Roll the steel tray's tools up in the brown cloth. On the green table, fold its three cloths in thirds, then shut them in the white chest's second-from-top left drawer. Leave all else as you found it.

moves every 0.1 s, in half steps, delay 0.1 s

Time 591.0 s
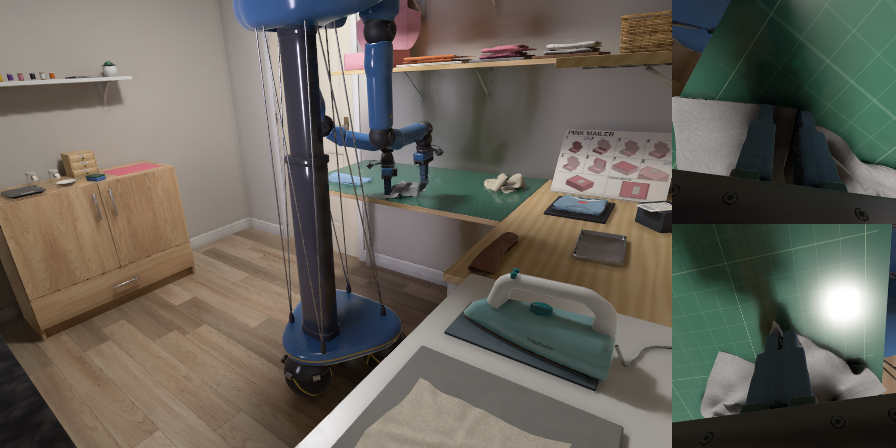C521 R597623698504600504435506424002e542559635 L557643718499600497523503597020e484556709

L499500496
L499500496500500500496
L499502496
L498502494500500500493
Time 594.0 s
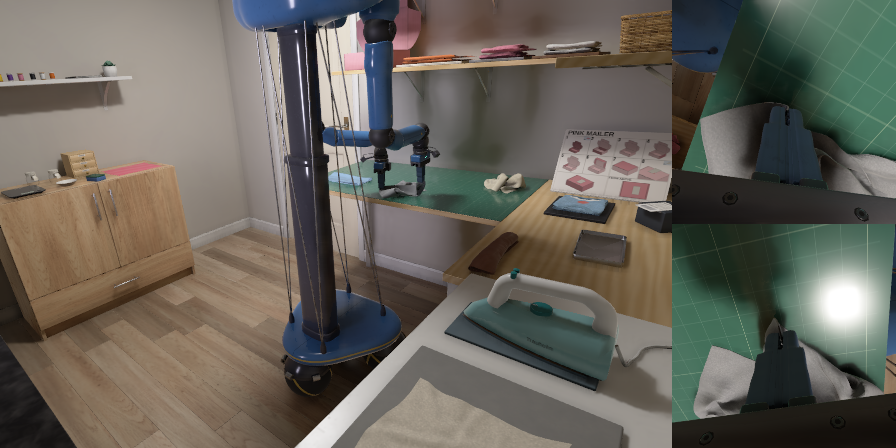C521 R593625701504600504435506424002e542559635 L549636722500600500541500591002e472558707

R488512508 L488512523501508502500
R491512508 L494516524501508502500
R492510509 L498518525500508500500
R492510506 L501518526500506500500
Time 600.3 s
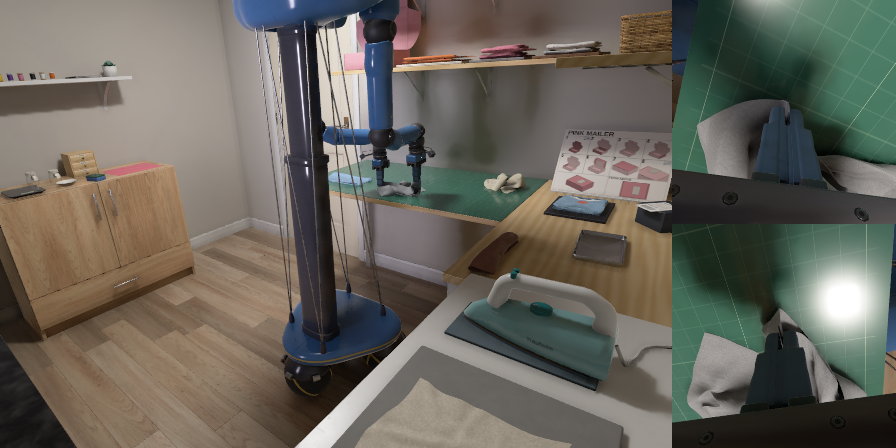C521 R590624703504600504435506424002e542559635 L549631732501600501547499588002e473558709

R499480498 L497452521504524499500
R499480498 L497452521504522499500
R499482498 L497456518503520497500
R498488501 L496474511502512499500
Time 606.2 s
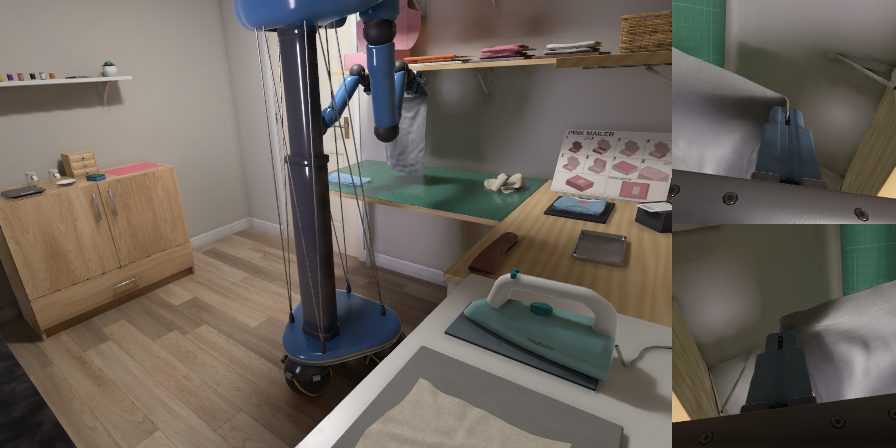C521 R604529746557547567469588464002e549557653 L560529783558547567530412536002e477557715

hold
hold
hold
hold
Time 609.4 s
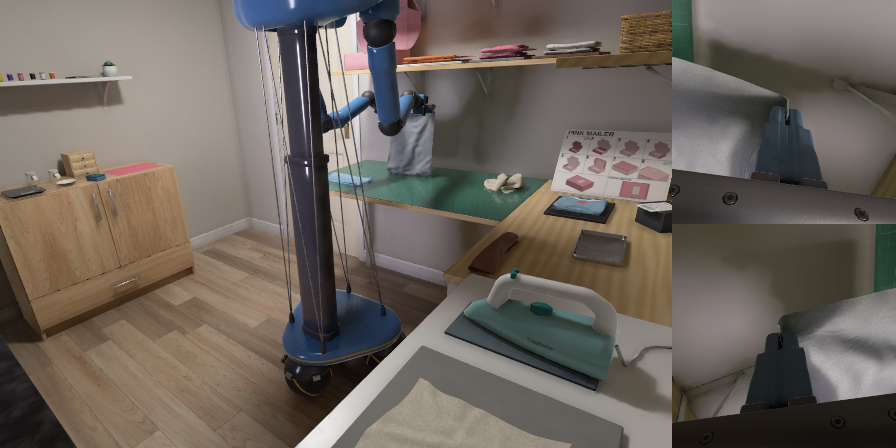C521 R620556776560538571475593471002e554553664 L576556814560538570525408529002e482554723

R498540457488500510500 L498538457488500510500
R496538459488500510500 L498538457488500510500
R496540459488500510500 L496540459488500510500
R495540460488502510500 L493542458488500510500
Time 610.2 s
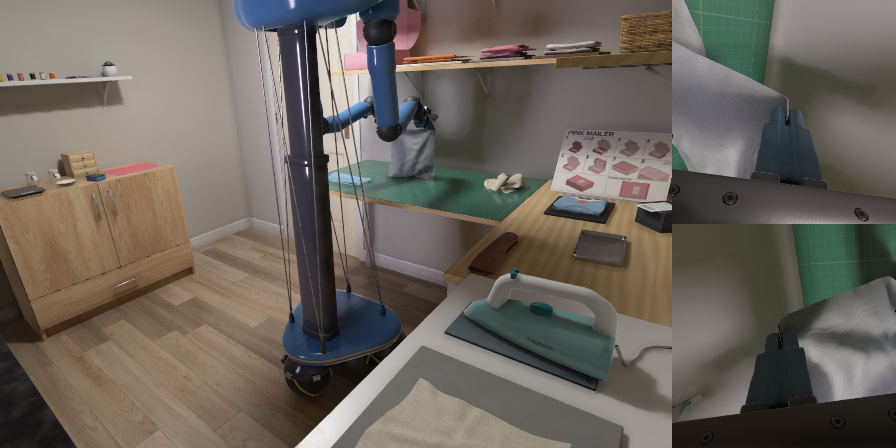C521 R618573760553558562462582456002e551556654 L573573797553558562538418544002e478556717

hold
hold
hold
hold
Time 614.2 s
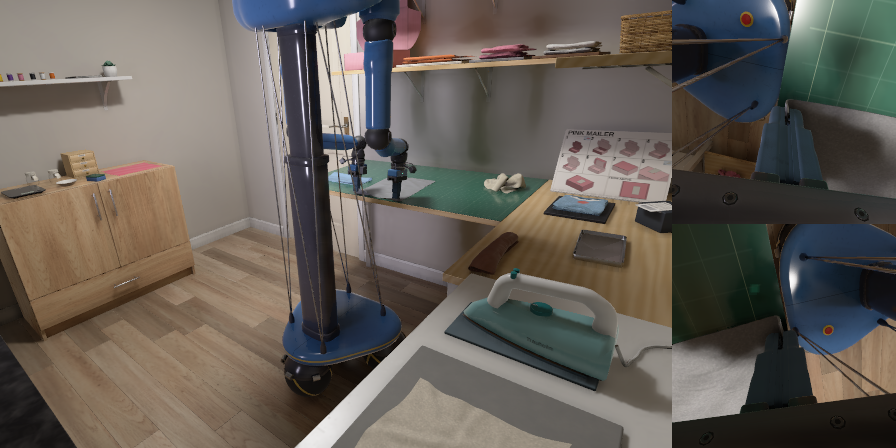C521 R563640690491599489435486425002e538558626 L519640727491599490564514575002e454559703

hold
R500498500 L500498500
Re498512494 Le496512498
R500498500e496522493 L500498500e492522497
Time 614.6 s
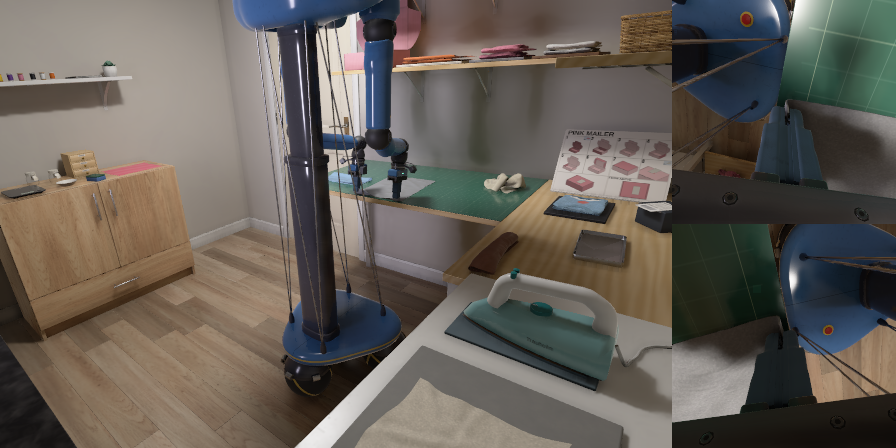C521 R563640690491599489435486425002e538558626 L519640727491599490564514575002e455559703

Re495528491 Le492528497
Re495532491 Le492532497
Re496536493 Le492536497
Re496536493 Le493536498
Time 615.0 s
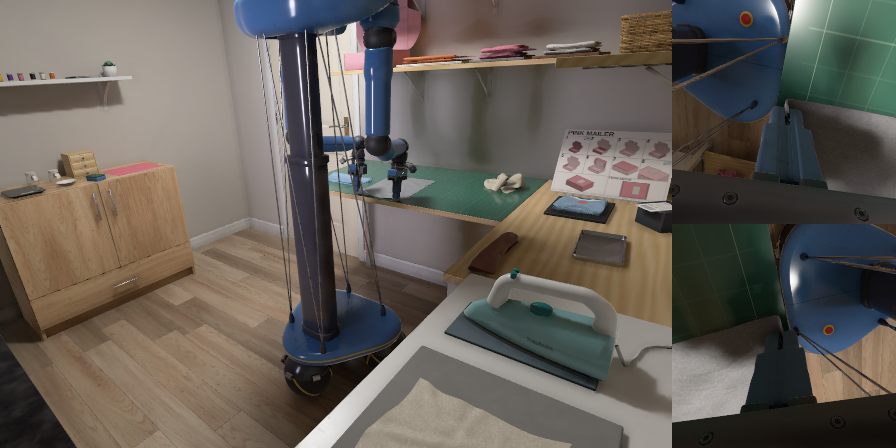C521 R563640690491599489435486425002e537564625 L519640727491599490564514575002e453565702

Re498536494 Le495536497
Re498534494 Le496534498
R500500500e499528496 L500500500e496528498
Re499520498 Le499522498
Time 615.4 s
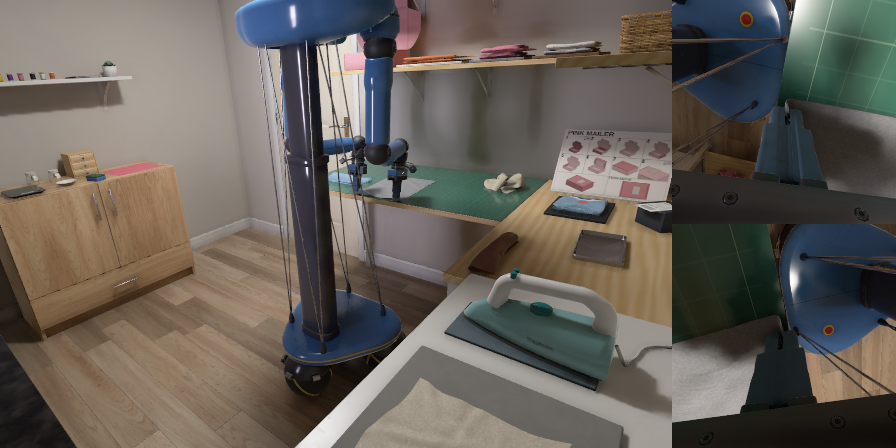C521 R563640690491599490435486425002e537572623 L519640727491599490564514575002e452573702

R500502500 L500502500
hold
R500500500 L500500500
hold
hold
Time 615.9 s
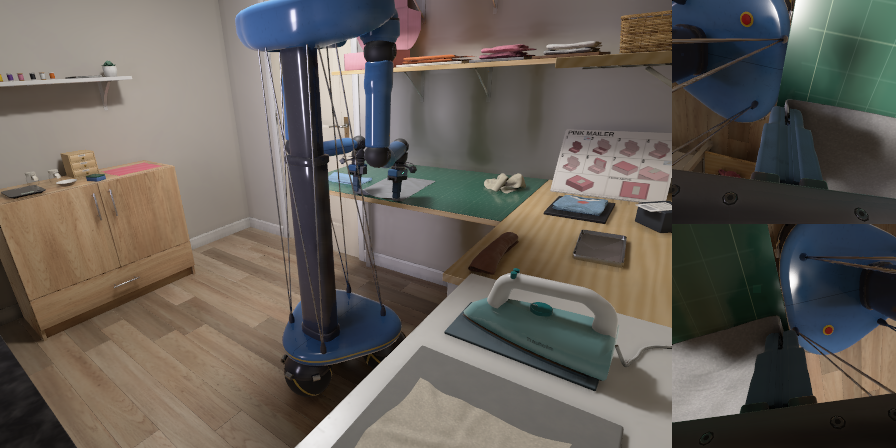C521 R563640690491599489435486425002e536575623 L519640727491599490564514575002e452575701

R505482506502498499500 L505482506502498499500
R512466514503496497500 L512464514502496499500
R513458518503494497500 L513458518502496499500
R514458520502494499500 L511460517502496499500
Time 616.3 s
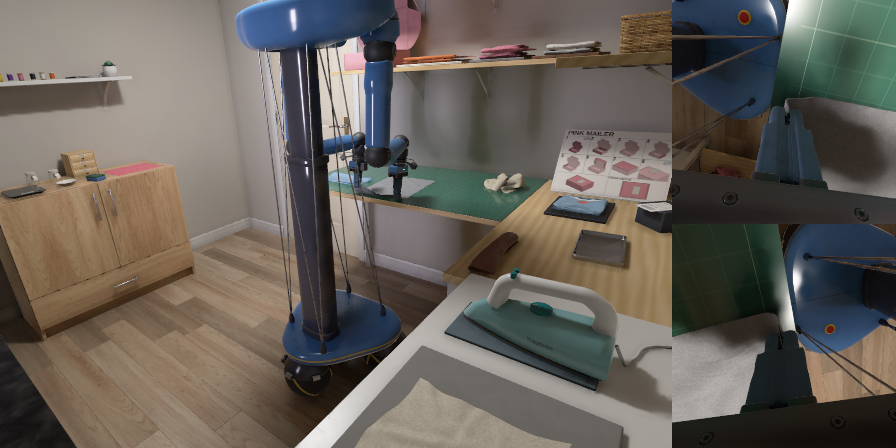C521 R565635691492599491437488423002e537575624 L521635729492599490563513577002e453575702

R515460521502496499500 L514460517503496497500
R517462520502496499500 L517462520503496497500
R521466524503498497500 L519466526503498497500
R524470532503500497500 L523470530
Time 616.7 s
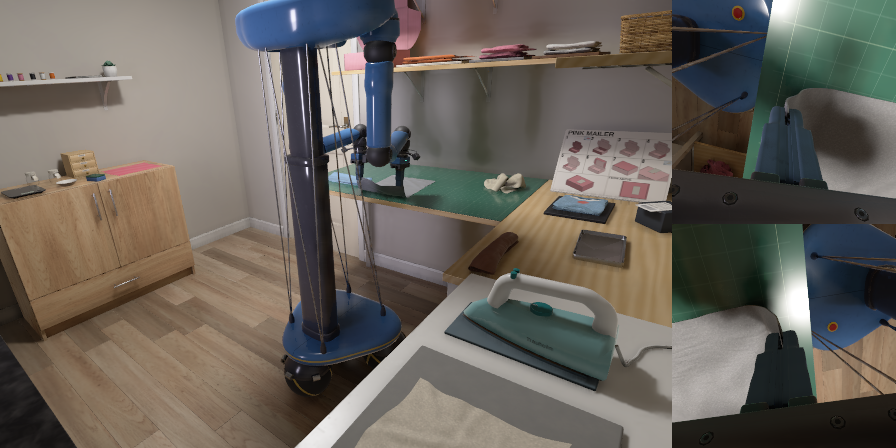C521 R569626696494599492439490421002e539575628 L524626733494600492561510579002e456576703

R528472536503500497500 L526472533503500497500
R530474538503500497500 L527474535503500497500
R530476538503500497500 L528476536504500499500
R530480538503500497500 L528480536504500499500
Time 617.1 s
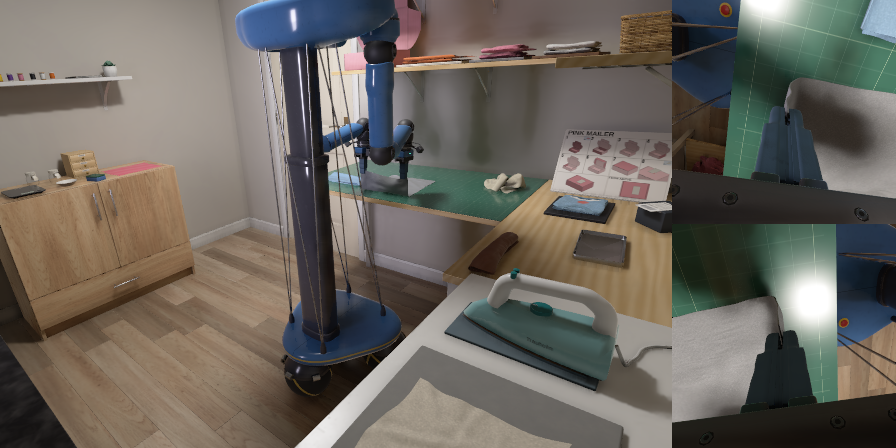C521 R575620704496600495439493421002e542576636 L530620741496600494561507579002e462576706

R530488538 L527488535502500499500
R531494539498500501500 L528494536498500501500
R531500539497500503500 L530498538497500503500
R532502541497500503500 L530502538497500503500
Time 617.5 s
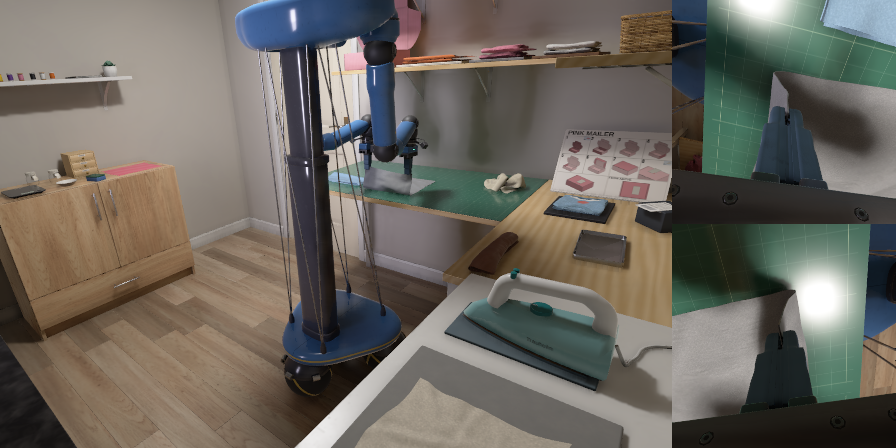C521 R582618713496600494439493421002e547575645 L536618749495600495561507579002e470575711

R532506541497500503500 L530506538497500503500
R529508541497500503500 L528510536497500503500
R527514535494500502500 L526516533494500502500
R526520533493500504500 L524520532493500504500
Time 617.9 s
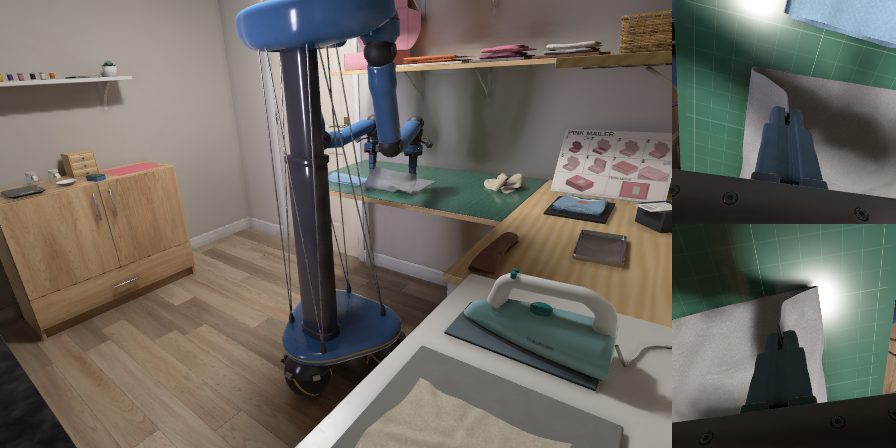C521 R589620722493599491439488421002e555572659 L543620758493599491561512579002e481572719

R524526532494500505500 L523524530494500505500
R524528532494500505500 L523528530494500505500
R524530532494500505500 L523530530494498505500
R524532532494500505500 L523532530494498505500
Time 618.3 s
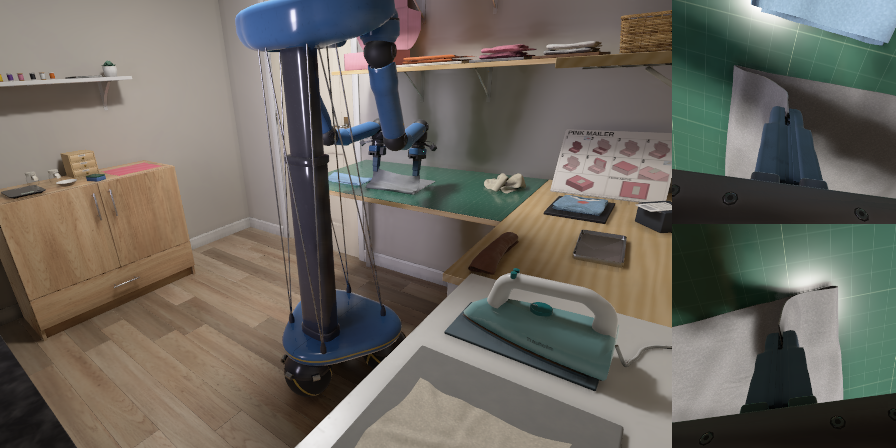C521 R595627730489598485440481422002e561567669 L548627765489598485560519578002e490568727

R523536530494500505500 L522536526494500505500
R522538529494500505500 L521538524494500505500
R521540527494500505500 L519540526494500505500
R519538523494500505500 L518538524493500504500
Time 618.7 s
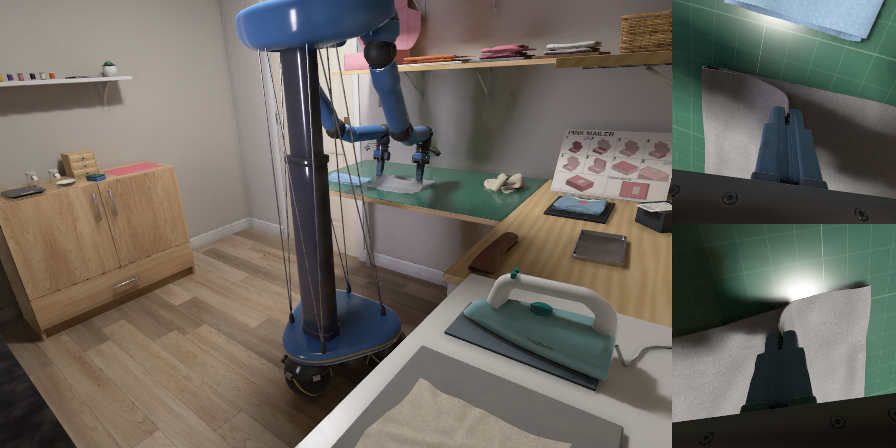C521 R599634735485597481441475423002e567561678 L553634770485597481559525577002e498563733

R510522512 L509522513
L503506503
R497500497
R497498497
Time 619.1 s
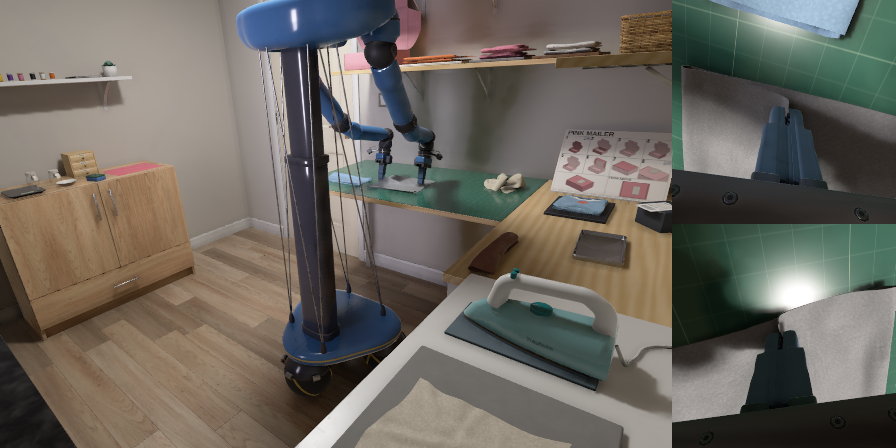C521 R601638738483596478441472424002e572554686 L555638773483596478558528576002e504556739

hold
hold
hold
R501508502503500497500 L500508503503500497500
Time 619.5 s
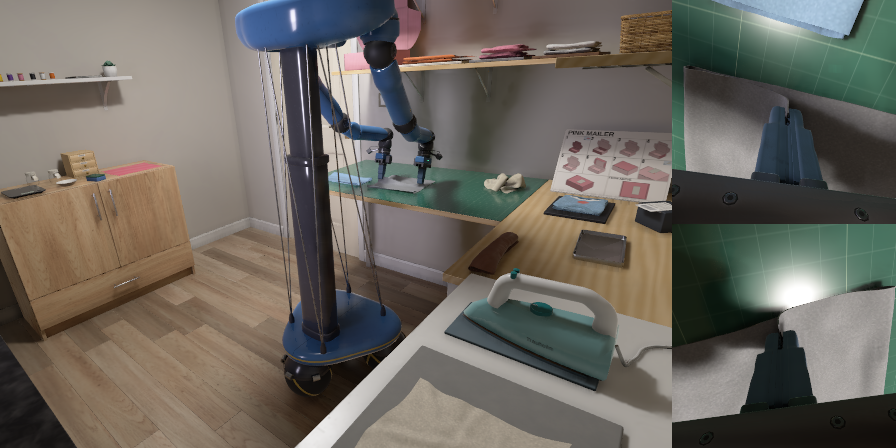C521 R601638738483596479441473424002e572554686 L555638772484596478558527576002e504557739

R501514502505500496512 L498512504505500496512
R500508500503500497500 L497508503504500499500
hold
hold
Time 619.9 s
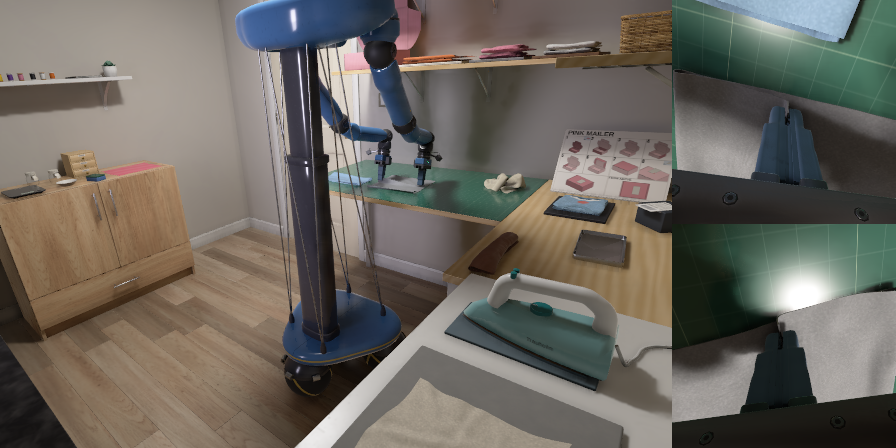C521 R601640738485597481441476423002e572554685 L554640773485597481559524577008e503557738

hold
hold
R500500500500500500514 L500500500500500500514
hold
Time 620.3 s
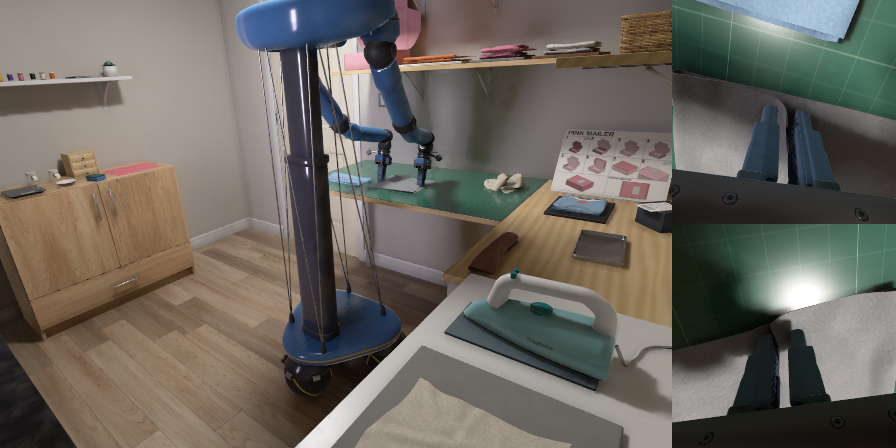C521 R602640738485597481441476423027e572554685 L554640773485597481559525577027e503557738

hold
hold
R501500502502500499500 L501498502502500499500
R509498511505500496500 L509498511505500496500
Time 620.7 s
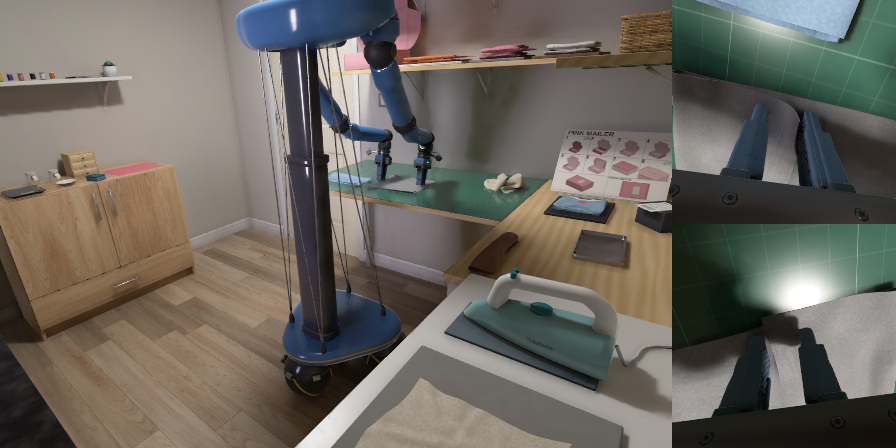C521 R602640738485597481441476423028e572554685 L554640773485597481559524577028e503557738

R515496521508500494500 L517498520509500492500
R521494527511500491500 L521494527511500491500
R521492527512500490500 L521492527511500491500
R521488527515500490500 L521488527514500488500
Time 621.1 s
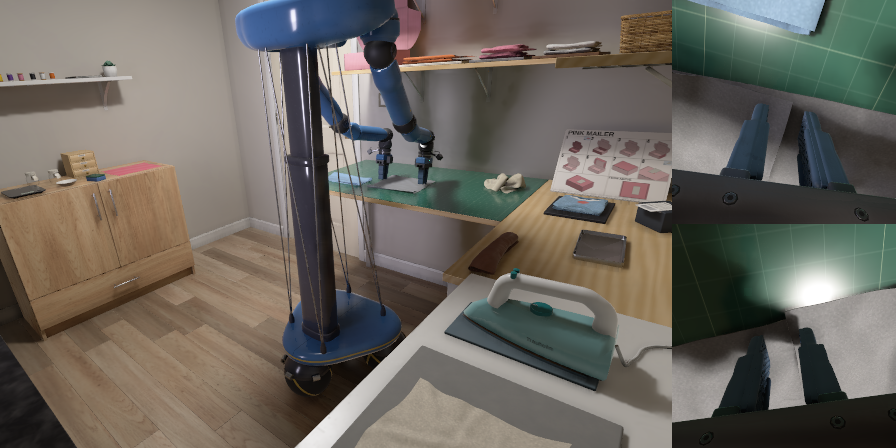C521 R605639743490599487440484422028e572554686 L558639778490599487560516578028e503557739

R519484526517500489500 L521484527518500487500
R522482526518500487500 L522482529518500487500
R524480532518500484503 L524480532520500486503
R531482539521500482500 L531480542523500483500
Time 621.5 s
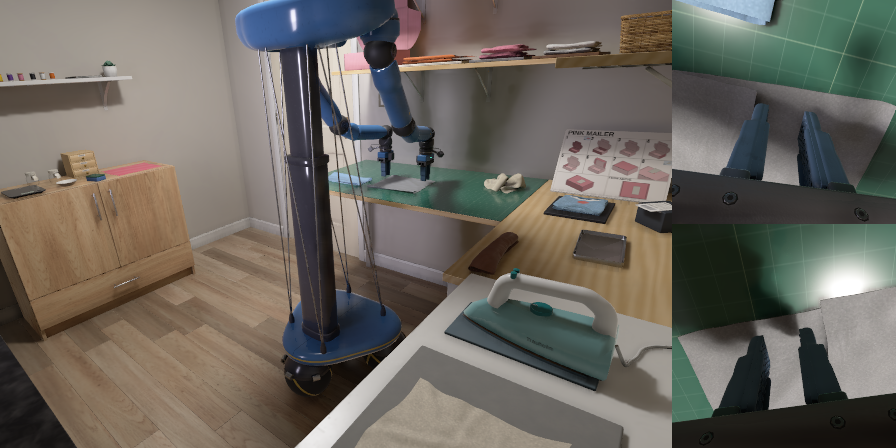C521 R610636749500600500439500421028e570557683 L563636784500600500561500579028e502559737

R537482547526500481504 L536482551526500481504
R544482552527500479500 L538482557527500479500
R543484547526500481500 L537484555526500481500
R525490529517500489500 L524490535515500487500
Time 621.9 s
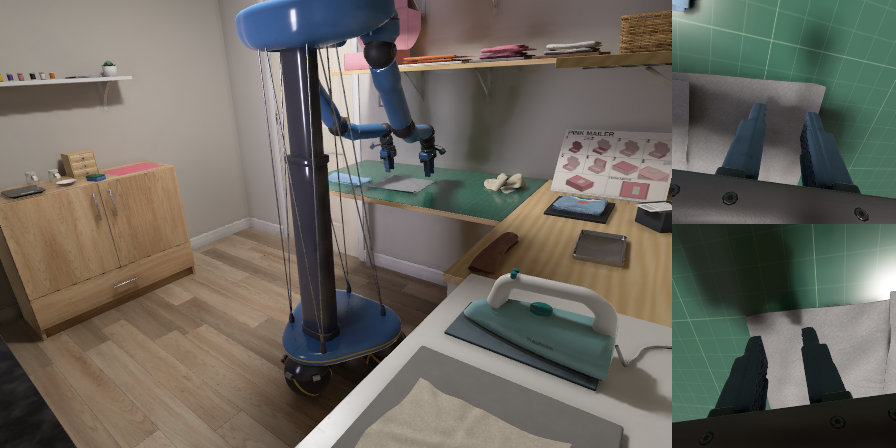C521 R619632760514597519441523423032e570558682 L571632796514597519559476577032e500560736

R508496509
R500498500502500499500 L500498500
hold
hold
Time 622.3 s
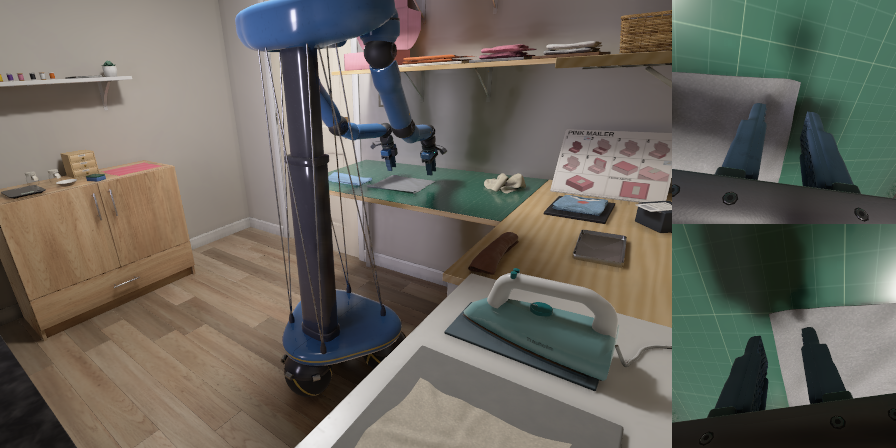C521 R621631762518596523442529424032e570558681 L573631799518596523558471576032e501560737

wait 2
R500500500
Re500510500 Le497512497
R500498500e499518498 Le497518497
Re497522497 Le497522497
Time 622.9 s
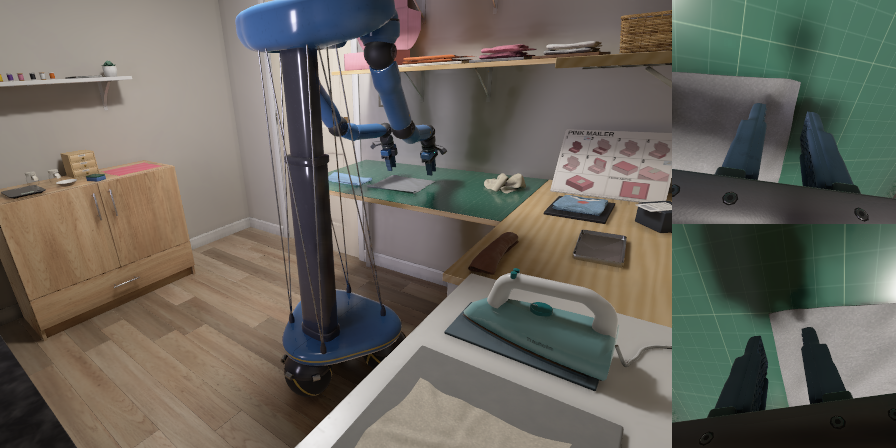C521 R621631762518596523442529424032e570559681 L573631798518596523558471576032e500560737

Re497524497 Le497524497
Re497528497 L500498500e497528497
Re497532497 Le497532497
Re499536498 Le497536497
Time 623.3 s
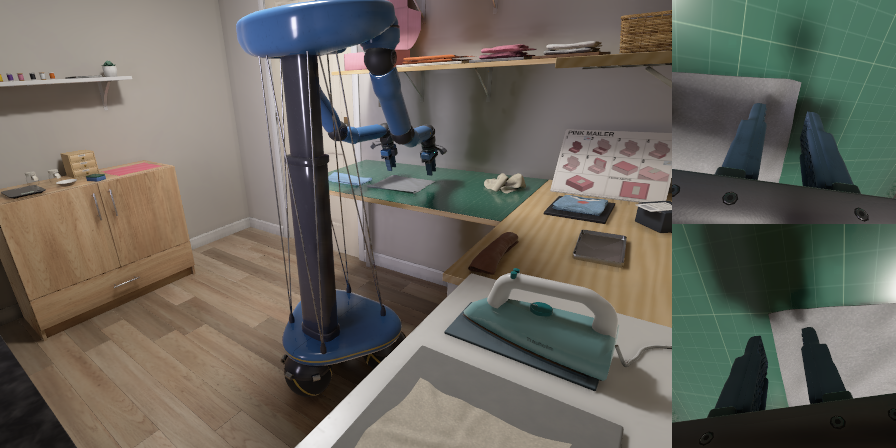C521 R621631762518596523442530424032e569566680 L573631799518596523558471576032e500568736

R500498500e499538498 Le499538498
Re499540498 Le499540498
Re500540500 Le500540500
Re501540502 Le500540500
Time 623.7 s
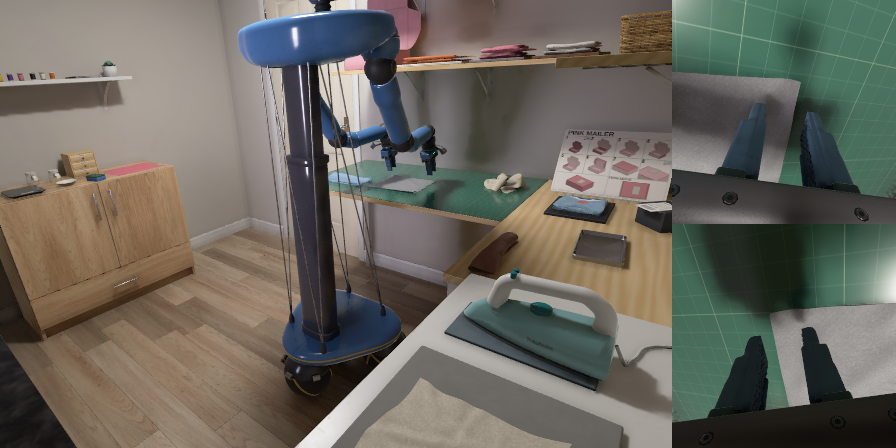C521 R621631762518596523442529424032e569575680 L573631798518596523558471576032e499577736

Re501538502 L500498500e501540502
Re503538503 Le503538503
Re501538504 Le503538503
Re502538506 Le505538503
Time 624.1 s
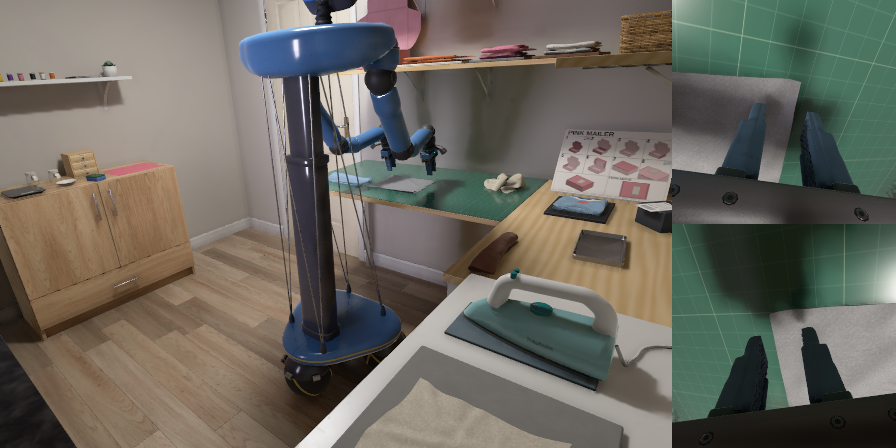C521 R621631762518596523442529424032e569582680 L573631798518596523558471576032e500583736

Re502538506 Le505538503
Re502532506 L500500500e505534503
R500500500e502526506 Le505528503
Re502522506 Le504522502
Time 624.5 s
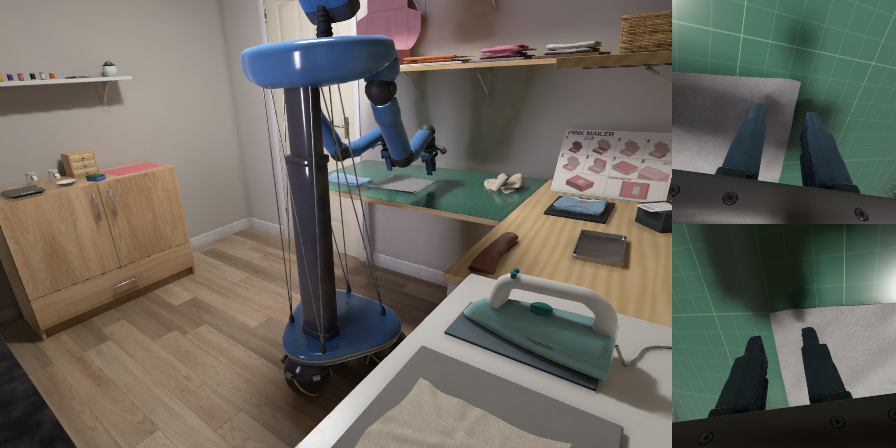C521 R621631762518596523442529424032e570591681 L573631799518596523558471576032e501593737

Re503520503 Le503520503
hold
Re501510502 L500502500e501510502
hold
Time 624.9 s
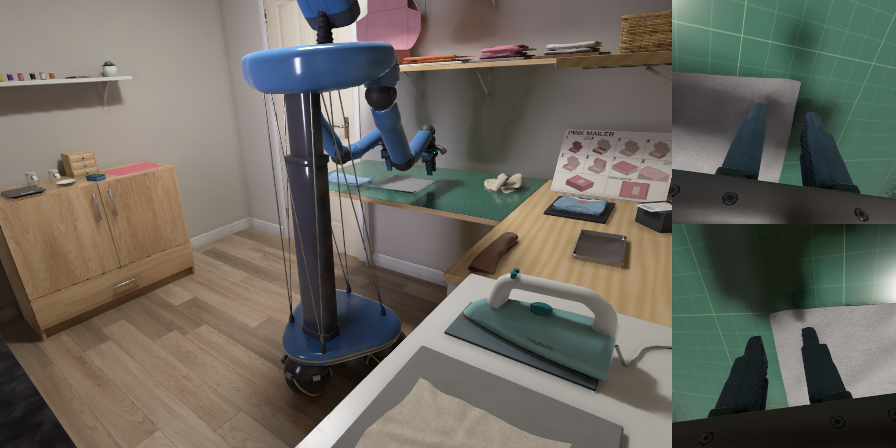C521 R621631762518596523442529424032e570594682 L573631799518596523558471576032e502596738

hold
R500500500 L500498500
hold
hold
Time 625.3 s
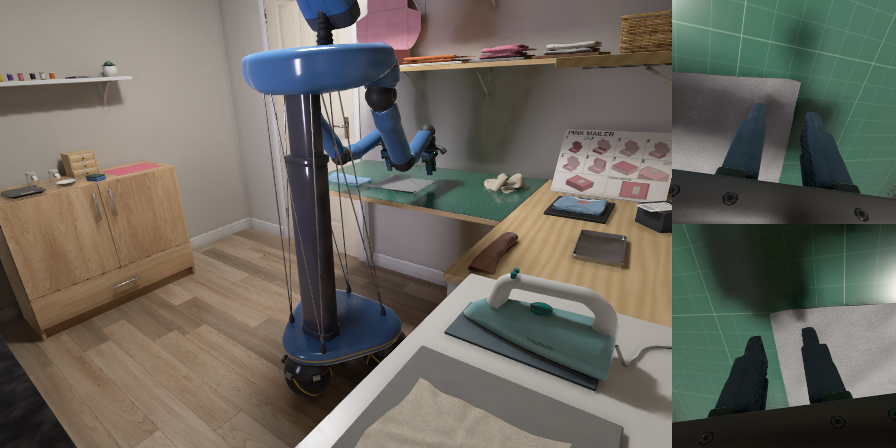C521 R621631762518596523442529424032e570595682 L573631799518596523558471576032e502596738

hold
R505512509488500508500 L506512508489500509500
R511522517477500517500 L513522515477500517500
R515524521473500521500 L514524520473500521500
R514524517474500519500 L513524518474500519500
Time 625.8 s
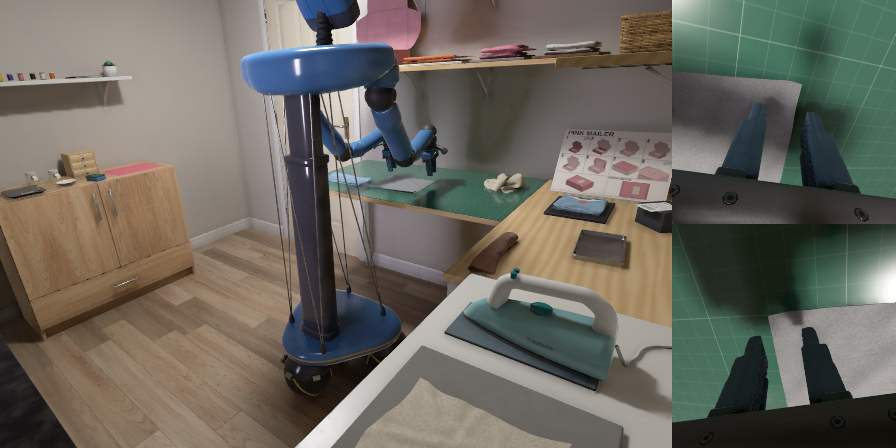C521 R622633764512598515440519422032e574589688 L574633800512598515560481578032e506591742

R508512509485500513500 L508512509483500511500
hold
hold
hold
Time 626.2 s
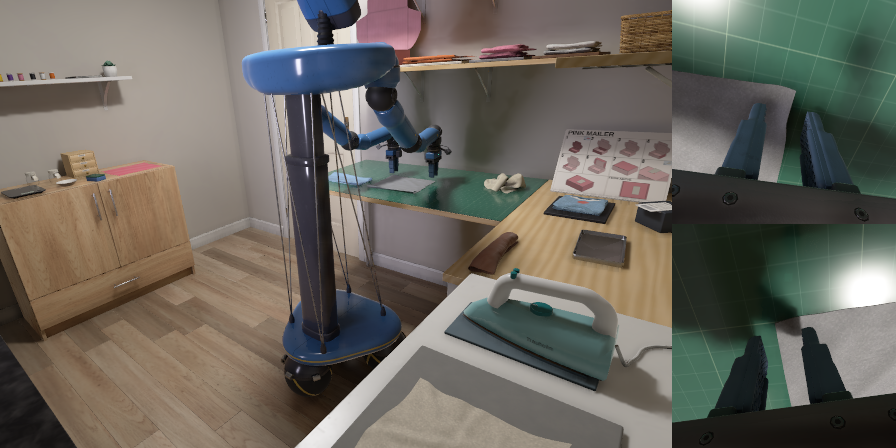C521 R624637766502600503439503421032e580577697 L576637803502600502561497579032e513580750

hold
hold
L500502503
R500502500 L500502503
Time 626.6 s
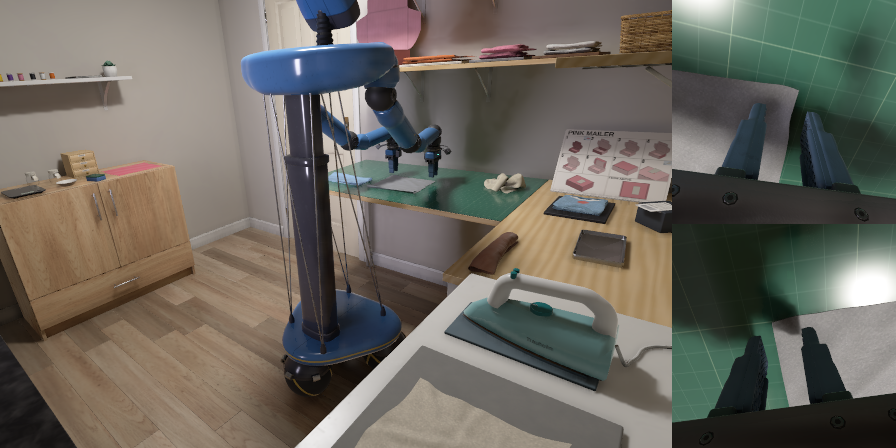C521 R624637766502600503439504421032e580578696 L576637802502600503561496579032e513581750

hold
hold
hold
hold
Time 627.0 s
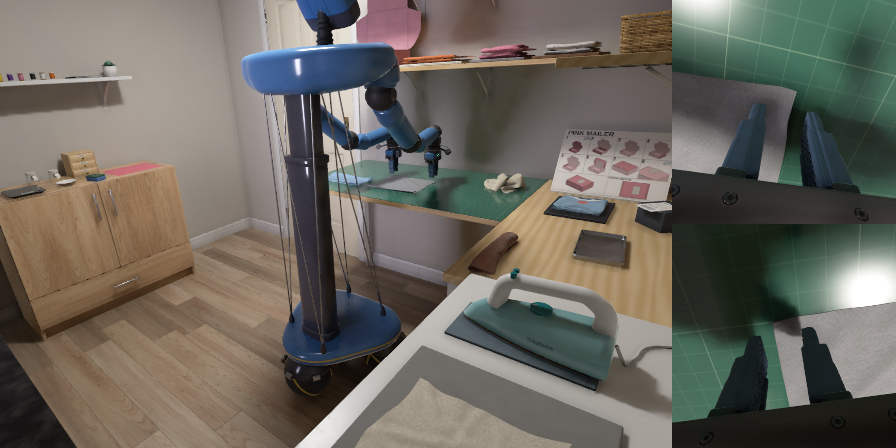C521 R624637766502600503439504421032e580577696 L576637803502600503561496579032e513580750

R497516500494502505500 L496516501494502505500
R494530500488504508500 L491528502489504509500
R497526500491502505500 L493526504492504506500
R498518501497500503500 L496518501
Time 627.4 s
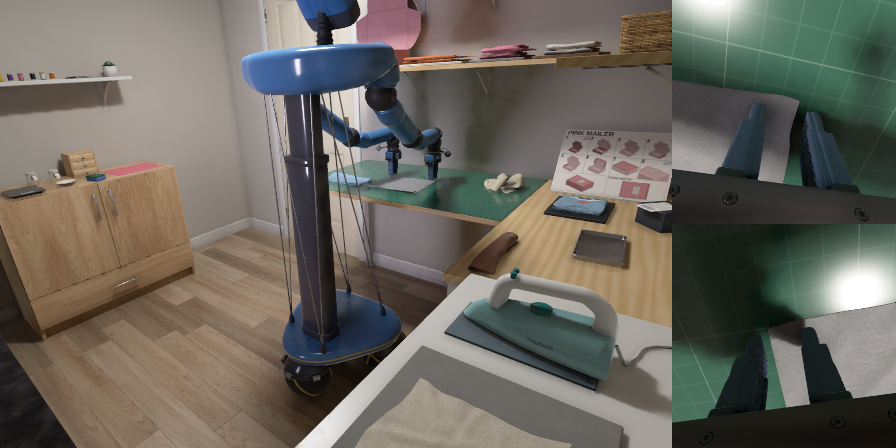C521 R623642766498600497438497422032e582571700 L575641803498600498562503578032e515576753

R499512498 L499514498
R499510498 L500512497
R499508498
hold
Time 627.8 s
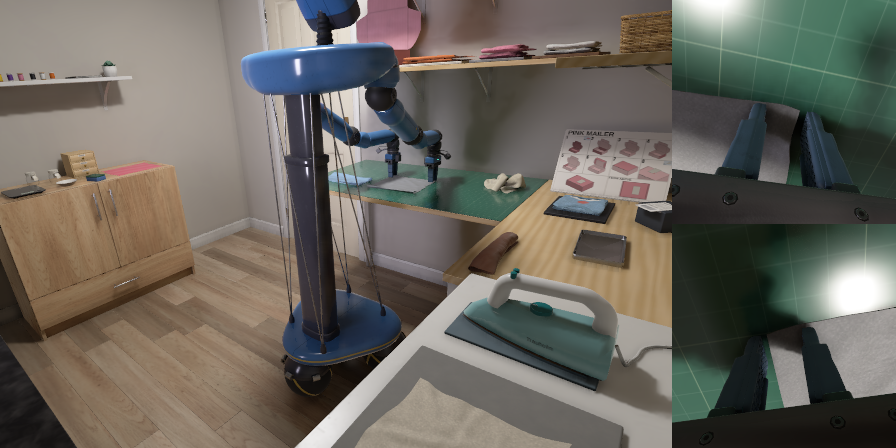C521 R623644766498600497438497422032e583570701 L575644803498600498563503578032e516576753

hold
R500504500500500500495 L500504500500500500495
hold
hold
hold
